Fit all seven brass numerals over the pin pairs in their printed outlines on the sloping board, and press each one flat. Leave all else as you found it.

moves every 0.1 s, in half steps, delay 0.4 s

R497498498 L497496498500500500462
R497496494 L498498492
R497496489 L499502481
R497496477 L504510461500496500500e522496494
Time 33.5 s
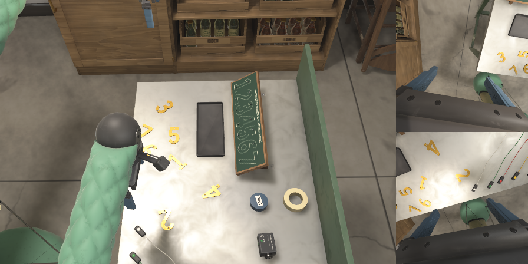C556 R455723362500600500492500400110e425683240 L458712504500600500492500400110e345700542

R496498463 L507516440500492500500e532502493
R495498449 L513526415500484500500
R493498440 L515532395500476500500
R491496432 L516536382500470500500
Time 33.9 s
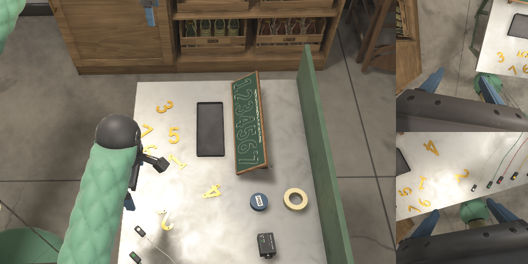C556 R455723360500600500492500400110e425683239 L458713501500600500493500400072e345699542

R490498425e474512445 L517540376500468500500e557452470
R492498419e468514440 L519544372498466499500e562446465
R491496412e464516435 L519546372498466499500e568446459
R492496410e461520436 L519544372498466499500e576448454
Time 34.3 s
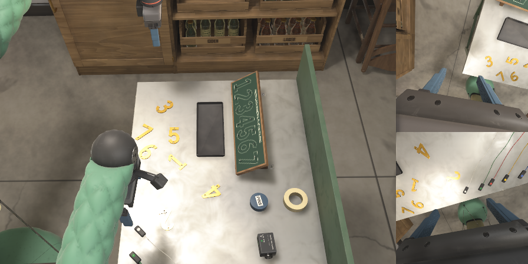C556 R454723350500600500492500400110e421685230 L461719483500600500506500400072e352697540

R492496410e460520437 L520544375500466500500e580448447
R491498409e457522435 L519548372498466499500e584448440
R491498409e455522439 L519548372499466497500e589452434
R491498412e454522443 L519548377499466497500e592458426
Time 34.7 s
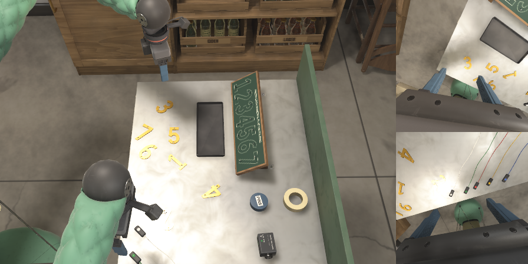C556 R452723332500600500492500400110e413687216 L465729456499600500530501405072e363687533

R491498416e456522449 L518548381498468499500e591464423
R491498423e459520455 L517548392498470499500e590492432
R492496430 L514544404498474499500e585512441
R494498443 L511540425498482499500
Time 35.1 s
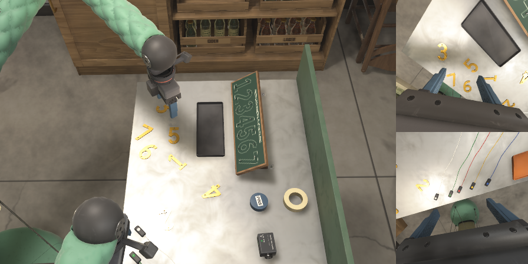C556 R451723313500600500492500400110e403690201 L470740430500600501553501415072e379676522

R494496450 L508534442498488499500
R493496464 L505528464
R495496474 L501522482
L499512495
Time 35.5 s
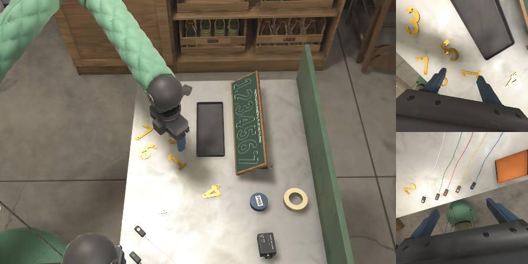C556 R450723298500600500492500400110e393694191 L473751408499600500569501427072e396673508

R498498496
hold
hold
hold
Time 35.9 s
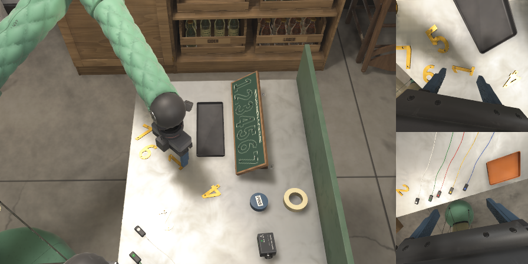C556 R449723291500600500492500400110e387696185 L475756401500600500571500430072e403674503

hold
R497496501
R496494502 L496494502
hold
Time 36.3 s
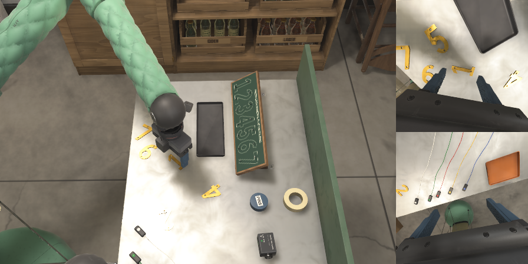C556 R449723290500600500492500400110e386696185 L474757401500600500571500430072e403674503

hold
hold
L501514498
L504530498
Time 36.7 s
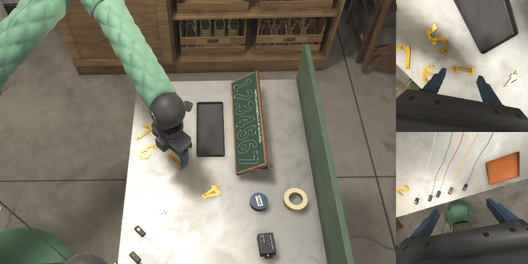C556 R449723291500600500492500400110e387696185 L474757401500600500571500430072e403674503

L503532499
L500522500e517506487
R497496501 L497516501
L498510499501500498500
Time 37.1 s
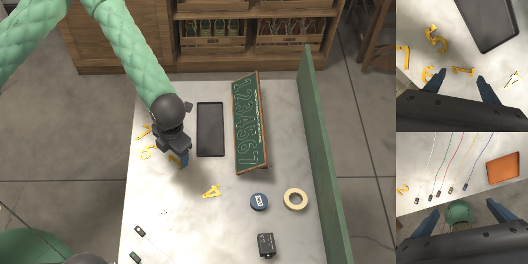C556 R449723291500600500492500400110e387696185 L475759401500600500571500430072e403674503

L498506499
hold
L498500499500500500473
hold
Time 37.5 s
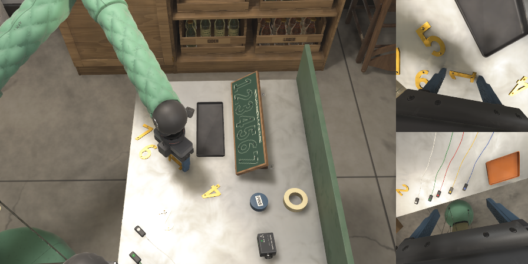C556 R449723291500600500492500400110e387696185 L475764401500600500571500430072e405676502

hold
hold
hold
hold
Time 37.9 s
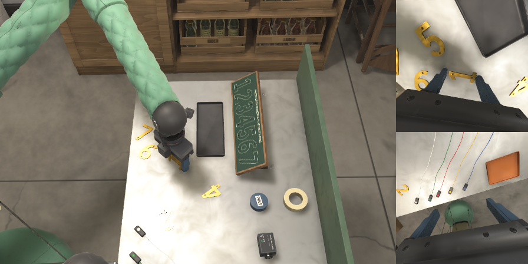C556 R449723291500600500492500400110e387696185 L475764401500600500571500430059e405676502

L497490501
L501478503500504500500
L508462514501514498500
L514452527501526494500
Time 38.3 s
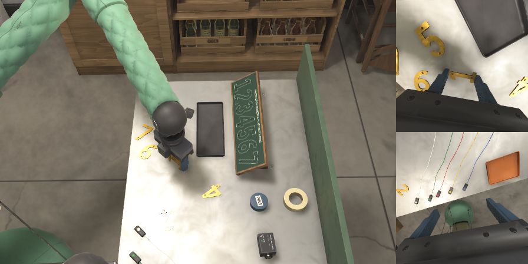C556 R449723291500600500492500400110e387696185 L475764401500600500571500430059e405676502

L524454542503542488500e482504519
L533458554505560484500e475510527
L541462565507574481500e473518531
L547464574510582478500e473528535
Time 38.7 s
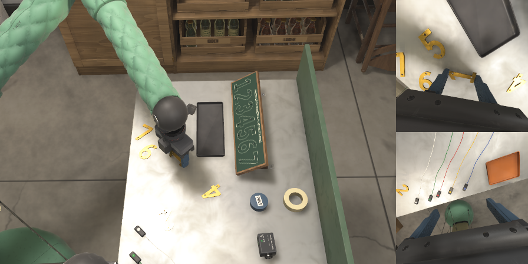C556 R449723291500600500492500400110e387696185 L476759403501600501566500425059e404676503

L551468579515584479500e473526535
L553472580519584479500e475526532
L555476581523586476500e474526529
L554478578526584476500e475528527
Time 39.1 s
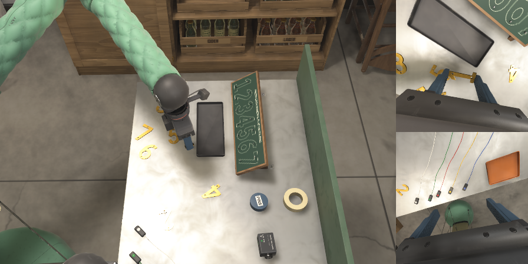C556 R449723291500600500492500400110e387696185 L484751415514599500526497403059e397677510

L554482578529582478500e479526525
L556484579532580477500e484524519
L555488576534578478500e485522517
L554490573536576477500e490524513
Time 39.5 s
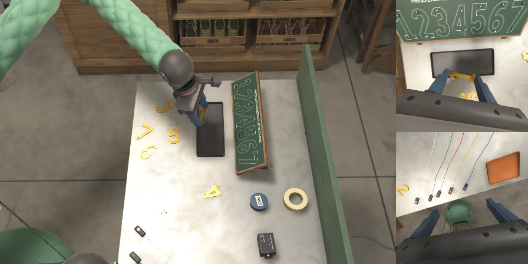C556 R449723291500600500492500400110e387696185 L496746432530595500465511407059e389683518

L552494565537568480500e494520510
L546498557533556482500e500516504
L539502544530546485500e504510500
L534506536523536488500
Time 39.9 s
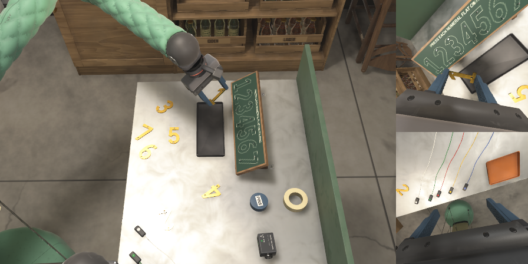C556 R449723291500600500492500400110e387696185 L508744449544590500425537446059e383688524

L532510528517526491500
L526516520510514494500
L518514508
L511508502
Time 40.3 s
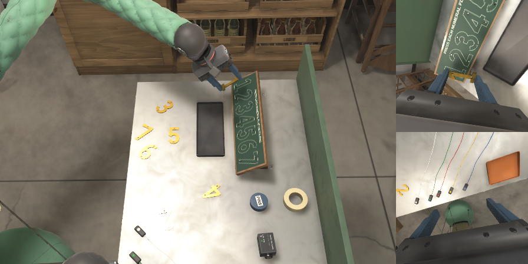C556 R449723291500600500492500400110e387696185 L518745460555584500417554489059e380692527

L504502498
hold
L497496498
hold
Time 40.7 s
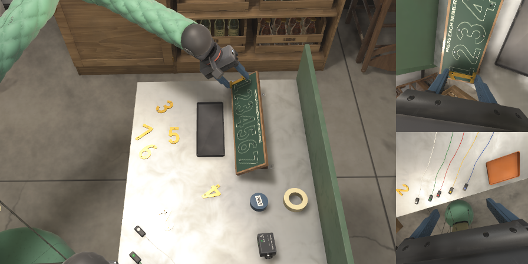C556 R449723291500600500492500400110e387696185 L523748464557582500418557500059e381694527

hold
hold
L498496496
L499494495
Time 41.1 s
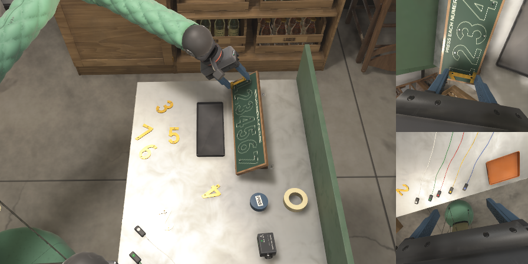C556 R449723291500600500492500400110e387696185 L524749464557582500418557499059e382694526

hold
hold
L497496498
hold
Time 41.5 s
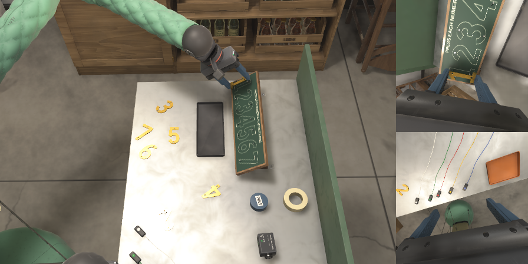C556 R449723291500600500492500400110e387696185 L524749464557582500418557499059e382694526

hold
hold
hold
hold
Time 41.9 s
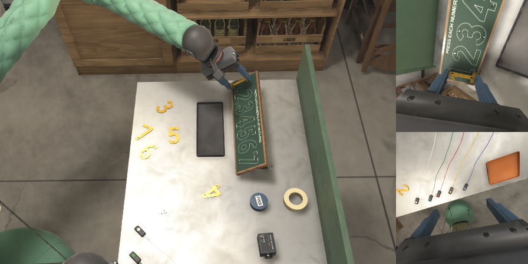C556 R449723291500600500492500400110e387696185 L524749463557582500418557499059e382694526

L503500502
L506504506e517514494
L505506503e516518496
L502504501e517516494
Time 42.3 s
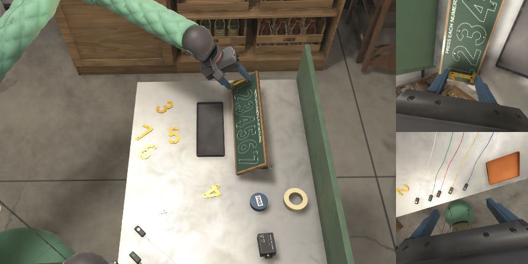C556 R449723291500600500492500400110e387696185 L524749463557582500418557499059e382694526

L501498498
L499498497
L499498497
hold
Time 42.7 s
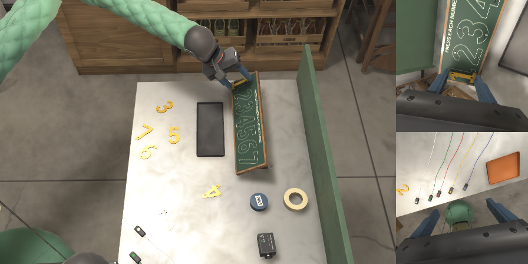C556 R449723291500600500492500400110e387696185 L525750464557582500418557499059e383696526

L500498500
L500498500
L499498497
L499498497
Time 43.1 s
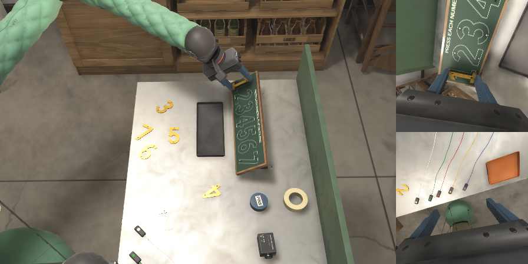C556 R449723291500600500492500400110e387696185 L525751464557582500418557499059e383697526

L501498498
L501498498
hold
hold
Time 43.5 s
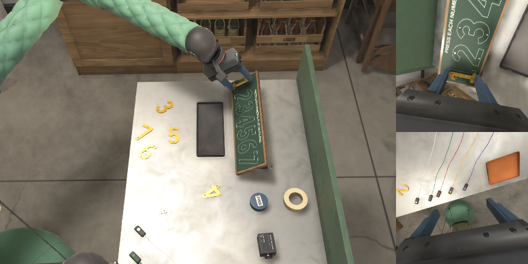C556 R449723291500600500492500400110e387696185 L526751464557582500418557499059e384697526

hold
L497496498500502500513
hold
hold
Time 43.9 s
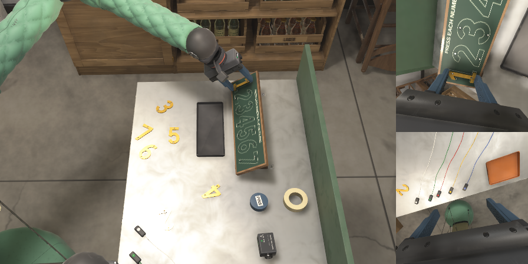C556 R449723291500600500492500400110e387696185 L526752464557582500418557499059e384697526

L498496499
L496494500
L494490499
L494484499
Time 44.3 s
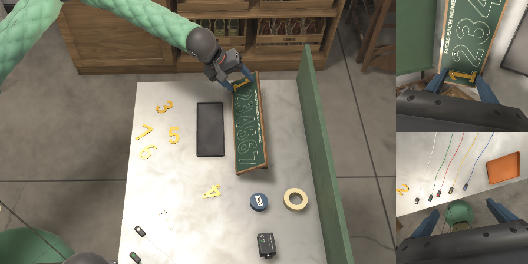C556 R449723291500600500492500400110e387696185 L526752464557582500418557500072e384697526

L501478498
L513474498
L524472498
L530476497
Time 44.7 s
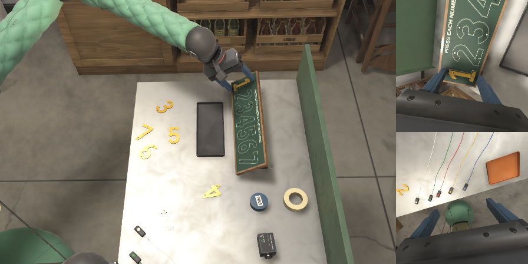C556 R449723291500600500492500400110e387696185 L526751464557582500418557500072e383697526

L529482498
L522490499
L512498500
L507504500
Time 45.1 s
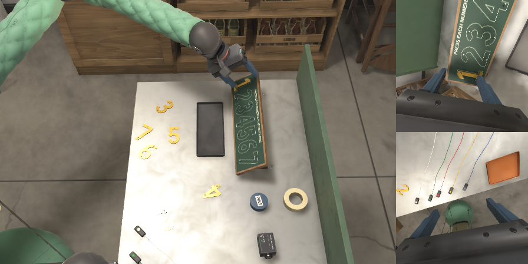C556 R449723291500600500492500400110e387696185 L530746464557582500418557500072e385696525

L505504499
L503502499
L501502498e513494489
Le513494489
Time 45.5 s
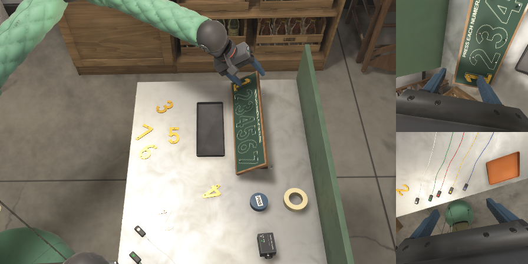C556 R449723291500600500492500400110e387696185 L534746464557582500418557500072e389695522

hold
hold
L497492498
L490478497
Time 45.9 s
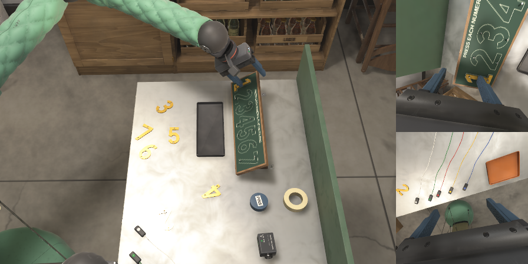C556 R449723291500600500492500400110e387696185 L534746464557582500418557500072e390695522

L481452489500502500500
L473428479503506502500
L460418458510514506500e506466485
L448418435516522512500e513456478
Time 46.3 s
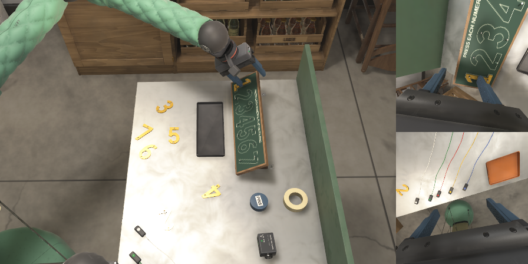C556 R449723291500600500492500400110e387696185 L534746464557582500418557500072e390694522

L437426410518528517500e520452470
L432442398518532517500e527456465
L432462391518534517500e531460463
L432474386517534519500e537460457
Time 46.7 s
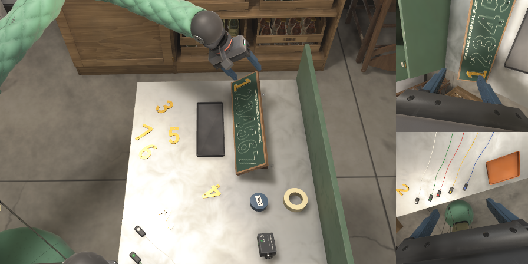C556 R449723291500600500492500400110e387696185 L528732458554584500416554508072e388690522

L431484384515534518500e542464452
L430492378515534518500e545464447
L432502379512534519500e548468445
L432508379512536519500e553474441
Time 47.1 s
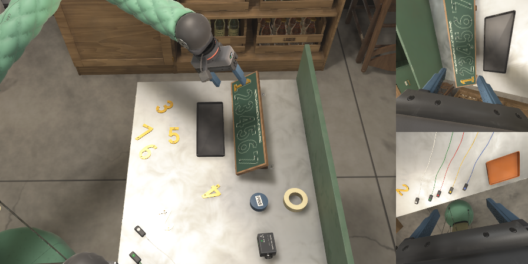C556 R449723291500600500492500400110e387696185 L514722437544590500416541534072e390681517

L433516380511536518500e555478437
L433522377510536519500e558480432
L436528384508536518500e558486432
L437536385506536517500e562494430
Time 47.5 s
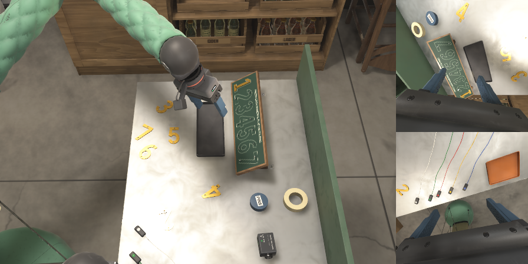C556 R449723291500600500492500400110e387696185 L500721413532595500423526558072e396673508

L440544389506536517500e564502426
L441552391505538519500e567510425
L445562401503536518500e565520429
L452570412501534514500e562528434
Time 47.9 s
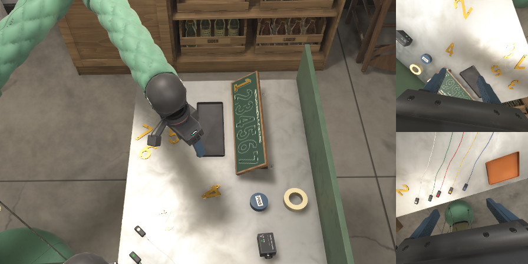C556 R449723291500600500492500400110e387696185 L487727388520598500439512578072e406668496

L461572431500528512500e554536443
L470572448500522512500e548540454
L480564470499514509500e537540468
L490554485498508503500e527534481
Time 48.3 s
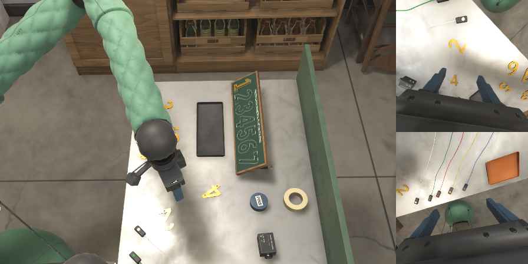C556 R449723291500600500492500400110e387696185 L475739366507600501460502592072e418668482

L494538494
L496522500
L499508502
L499502502
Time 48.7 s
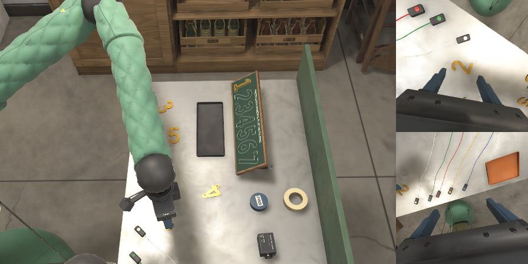C556 R449723290500600500492500400110e387696185 L470754356500600500474500596072e426674473

hold
hold
hold
hold
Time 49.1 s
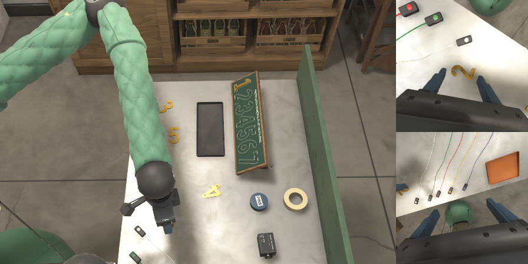C556 R449723290500600500492500400110e387696185 L470759355500600500474500597072e428677472

L500496504
L499498506
L499498506
hold
